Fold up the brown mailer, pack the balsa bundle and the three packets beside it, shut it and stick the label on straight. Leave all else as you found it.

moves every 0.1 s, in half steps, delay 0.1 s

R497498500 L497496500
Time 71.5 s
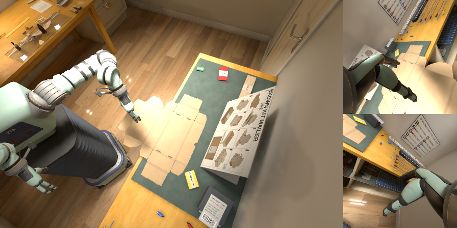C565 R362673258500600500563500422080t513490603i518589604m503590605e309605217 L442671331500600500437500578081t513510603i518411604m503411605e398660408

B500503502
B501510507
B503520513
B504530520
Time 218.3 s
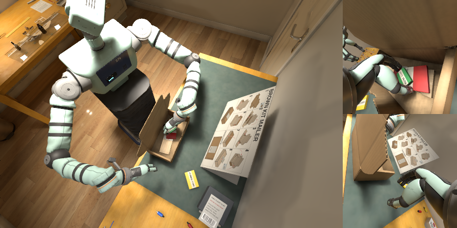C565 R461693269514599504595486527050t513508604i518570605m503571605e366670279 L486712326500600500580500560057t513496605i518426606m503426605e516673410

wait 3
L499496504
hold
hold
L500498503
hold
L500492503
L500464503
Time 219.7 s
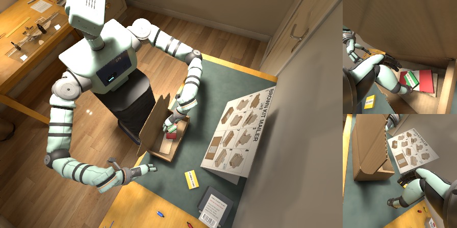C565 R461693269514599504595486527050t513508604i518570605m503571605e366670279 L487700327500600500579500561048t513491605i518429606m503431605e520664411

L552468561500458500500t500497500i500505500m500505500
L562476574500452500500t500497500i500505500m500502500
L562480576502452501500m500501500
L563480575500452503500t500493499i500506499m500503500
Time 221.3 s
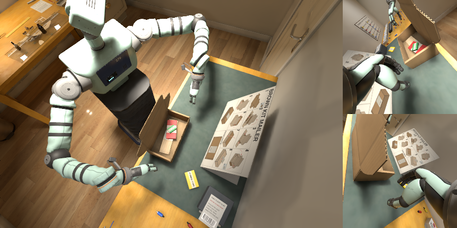C565 R462693269513599504595486528050t513508604i518570605m503571605e367670278 L516689361500600500514500599030t513482605i518439605m503439605e523651457

B502473542
B503465554
B503460563
B504457568
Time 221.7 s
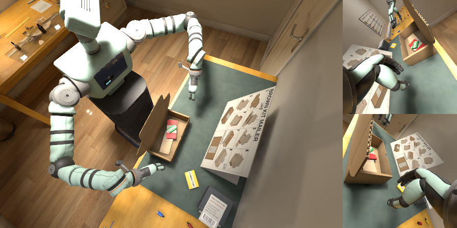C565 R473693269513599506590486541050t513508604i518570605m503571605e380670262 L514689367500600500500500600030t513482605i518439605m503439605e505651464

B504457569
B504458567
B503461561
B503467553
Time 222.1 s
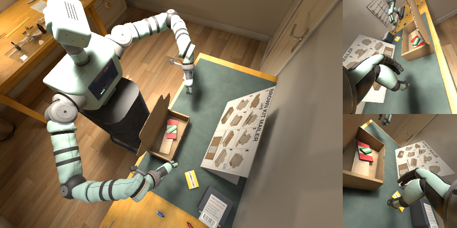C565 R489693271511599509579486559050t513508604i518570605m503571605e399670246 L508689376500600500479500598030t513482605i518439605m503439605e480651469

B502475541
B501483526
B500492511
hold
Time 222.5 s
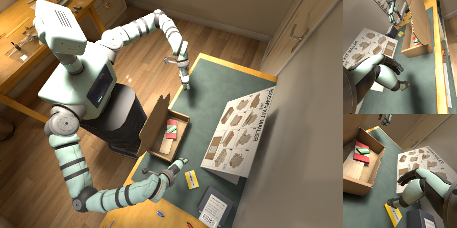C565 R497693274510599510573486567050t513508604i518570605m503571605e408670241 L505689380500600500469500595030t513482605i518439605m503439605e469651470

hold
hold
hold
hold
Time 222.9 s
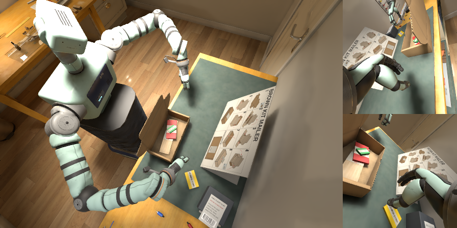C565 R497693275510599510573486567050t513508604i518570605m503571605e408670241 L505689381500600500469500595030t513482605i518439605m503439605e469651470

R524514476496524505500t500495500i500505500m500505500
R548532454491546511500t500490500i500511500m500510500
R558538449492552514500
R555538449492552514500
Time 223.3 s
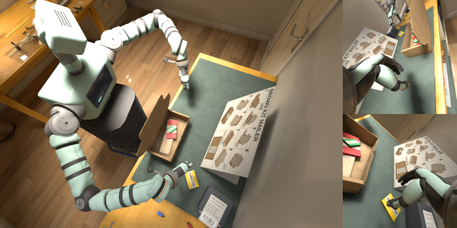C565 R504698267506600505586493550063t513502605i518578606m503577605e413669243 L505689380500600500469500595030t513482605i518439605m503439605e469651470

R540542462493538509500
R520544478495522504500
R505528491497510500500
R500506500
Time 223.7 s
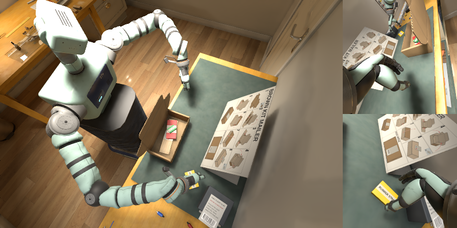C565 R512708260499600501596500528070t513498604i518581605m503580605e417671246 L505689381500600500469500595030t513482605i518439605m503439605e469651470

hold
hold
R499520502t500502500i500498500m500498500
R498540503t500505500
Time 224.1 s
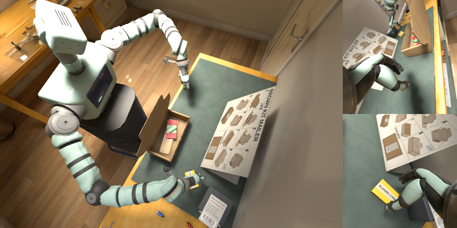C565 R512708260500600500596500528070t513498604i518581605m503580605e418671246 L505689381500600500469500595030t513482605i518439605m503439605e469651470

R497536500t500503500m500498500
R497528500t500502500
R497522500t500507500i500495500m500497500
R497516500t499501500i501500500m500499500
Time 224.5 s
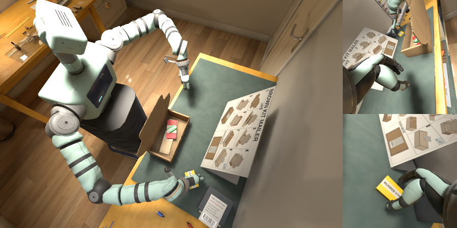C565 R512716260500600500596500528064t513502604i518579605m503579605e417675248 L505689380500600500469500595030t513482605i518439605m503439605e469651470

R499508502t499499500i500499500m500499500
hold
Rt500498500
Rt500503500i500498500m500497500
Rt500505500i500496500m500495500
Ri500496500
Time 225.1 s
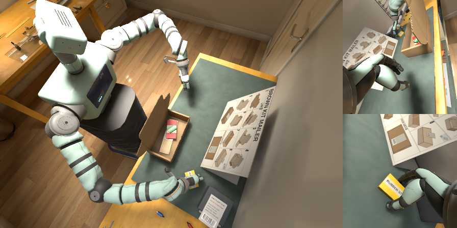C565 R512719260500600500596500528060t513504605i518576606m503576605e417676248 L505689381500600500469500595030t513482605i518439605m503439605e469651470

Rt500505500i500496500m500495500
Rt500504500i500496500m500495500
Rt500504500i500496500m500495500
R497498500t500504500i500496500m500495500
Rt500499500i500495500m500495500
Rt500501500i500499500m500500501
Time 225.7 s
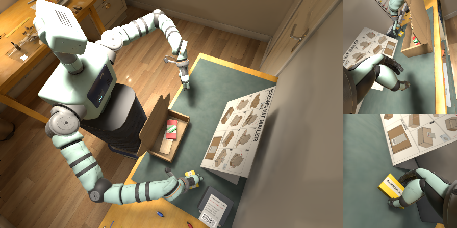C565 R512719260500600500596500528048t513509605i518570606m503570605e417676248 L505689381500600500469500595030t513482605i518439605m503439605e469651470

Rt500506500i500497500m500499500
Rt501513499i500495500m500498500
Rt501515498i500492499m500496499
hold
Rt500514498i500490499m500494499
R497498500
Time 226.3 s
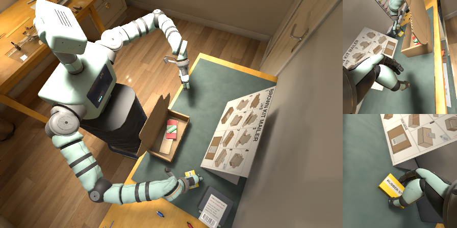C565 R512719260500600500596500528045t513512604i518569605m503569605e417676248 L505689381500600500469500595030t513482605i518439605m503439605e469651470

hold
hold
R495464504
R489430507500498500500
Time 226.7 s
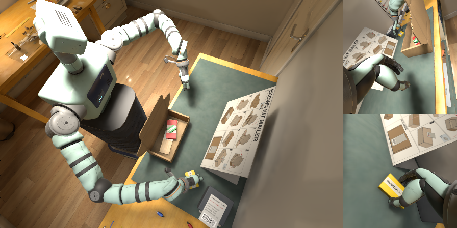C565 R512716261500600500596500528045t513512604i518569605m503569605e417675247 L505689381500600500469500595030t513482605i518439605m503439605e469651470

R475418519500486500500
R459422534500472500500
R447432545500464500500
R444442555502460501500
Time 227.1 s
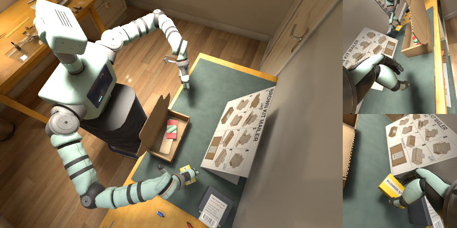C565 R504700267501600499590500544045t513512604i518569605m503569605e413668242 L505689381500600500469500595030t513482605i518439605m503439605e469651470

R448460563502452501500
R454480566502444501500
R459496569502440501500
R459504572502436501500
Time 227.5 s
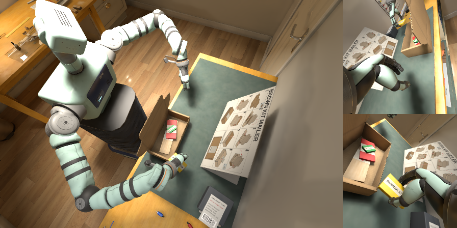C565 R493696282500600499565500576045t513512604i518569605m503569605e412667242 L505689381500600500469500595030t513482605i518439605m503439605e469651470

R455504574502436501500
R448500573502436501500
R438492573502436501500
R437488565502442501500
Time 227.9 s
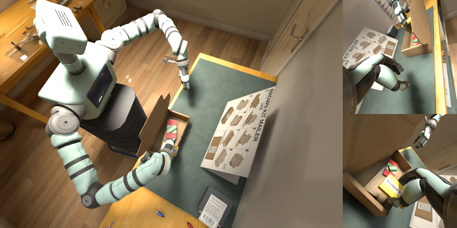C565 R482696298500600500522500598045t513512604i518569605m503569605e416669244 L505689381500600500469500595030t513482605i518439605m503439605e469651470

R458492538502464501500
R485494513
R496496502502496501500
hold
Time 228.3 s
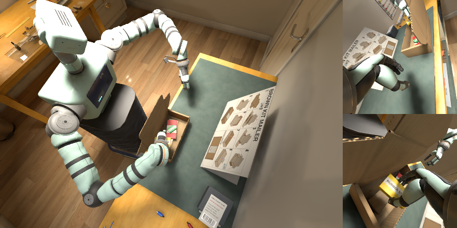C565 R477695302500600500506500600045t513512604i518569605m503569605e417669245 L505689381500600500469500595030t513482605i518439605m503439605e469651470

hold
R498528499
R497558498e490544513
R496568495
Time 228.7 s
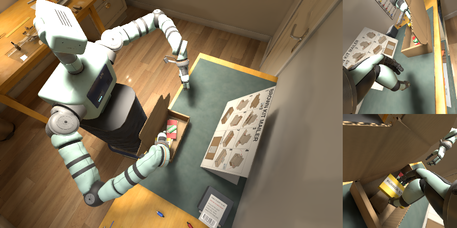C565 R477700302500600500506500600045t513512604i518569605m503569605e416670245 L505689381500600500469500595030t513482605i518439605m503439605e469651470

R498564496
R497546498
R497526500
R497516500
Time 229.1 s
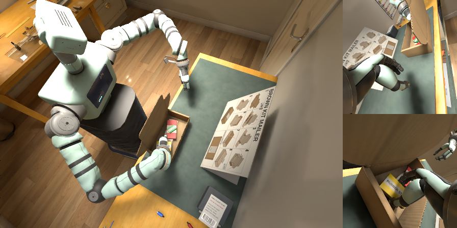C565 R477713302500600501506499600045t513512604i518569605m503569605e413680248 L505689381500600500469500595030t513482605i518439605m503439605e469651470

R498510499t501510499i499493499m500496499
R500504500t500503500i500498500m500498500
Rt500499500i500501500m500501500
R497496500t500499500m500502500
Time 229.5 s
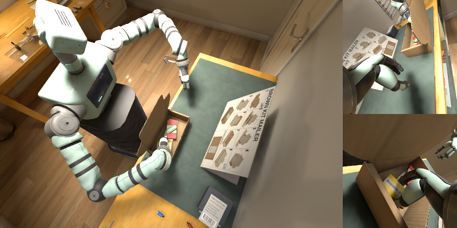C565 R477715301500600500506500600046t513510605i518569605m503569605e413681248 L505689381500600500469500595030t513482605i518439605m503439605e469651470

Rt500499500i500502500m500502500
Rt500498500i500503500m500503500
Rt500494500i500506500m500505500
Ri500504500m500504500
Rm500502500
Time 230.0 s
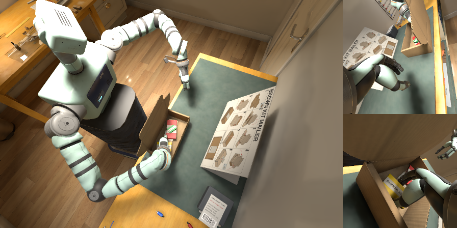C565 R477715301500600500506500600057t512505605i518575605m503575605e413681248 L505689381500600500469500595030t513482605i518439605m503439605e469651470

hold
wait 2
R497464500 L471474472500478500500t500499500i500501500m500501500
R499428502500502500500t500503500i500498500m500497500 L443452443502456501500
R505418506498506499500t500508500i500492500m500492500 L436446435502450501500
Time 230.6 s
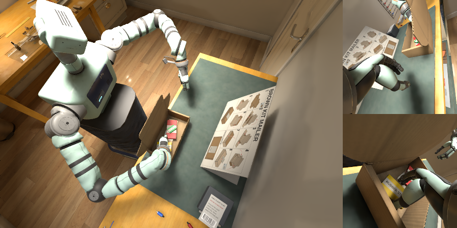C565 R477710302500600500506500600059t512503605i518575605m503575605e414676247 L501685376500600500458500591029t513482605i518440605m503440605e472647466

R512420514497512500500t500512500i500488500m500488500 L438446436502448501500
R515420514498528503500t500511500i500488500m500488500 L438446436502448501500
R512420507495542504500t500500499i500499500m500499500 L443448440499452502500
R497432488492552507500t500504499i500497499m500499499e492452481 L463466463499470502500
